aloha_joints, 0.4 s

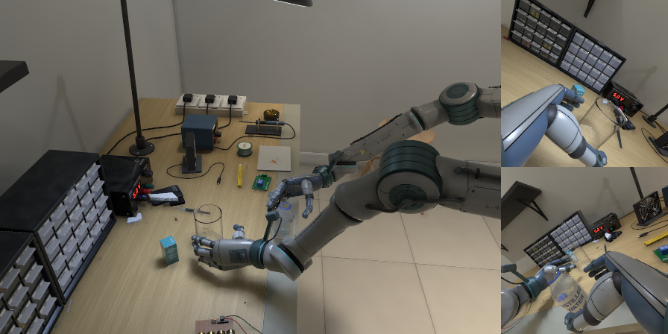R joints 75 18 66 57 45 -31 -47, 639 99 72, -20 92 -33, 98 21 -1, 80, tips 15 0 122, 21 95 122, 3 95 123, -12 96 120, -28 94 102. L joints 98 14 6 70 -23 53 59, 750 262 59, 77 -53 -35, -56 -83 0, 93, tips 15 7 122, 21 -101 120, 4 -102 123, -13 -102 119, -28 -100 100. Torso joints 791. Camera 287 832 760, 44 -70 -57, -85 -53 0
[1.713, 0.249, 0.106, 1.230, -0.393, 0.922, 1.033, 1.00, 0.015, 0.007, 0.122, 0.021, -0.101, 0.120, 0.004, -0.102, 0.123, -0.013, -0.102, 0.119, -0.028, -0.100, 0.100, 1.306, 0.311, 1.145, 0.989, 0.792, -0.536, -0.819, 0.86, 0.015, 0.000, 0.122, 0.021, 0.095, 0.122, 0.003, 0.095, 0.123, -0.012, 0.096, 0.120, -0.028, 0.094, 0.102, 0.791]

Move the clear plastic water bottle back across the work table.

[1.897, 0.280, 0.024, 1.644, -0.529, 1.190, 0.955, 1.00, 0.015, 0.008, 0.122, 0.021, -0.102, 0.119, 0.004, -0.102, 0.123, -0.013, -0.102, 0.119, -0.028, -0.100, 0.100, 1.415, 0.420, 1.085, 1.060, 0.767, -0.601, -0.699, 0.86, 0.015, 0.000, 0.122, 0.021, 0.095, 0.122, 0.004, 0.095, 0.123, -0.012, 0.096, 0.120, -0.028, 0.094, 0.102, 0.791]
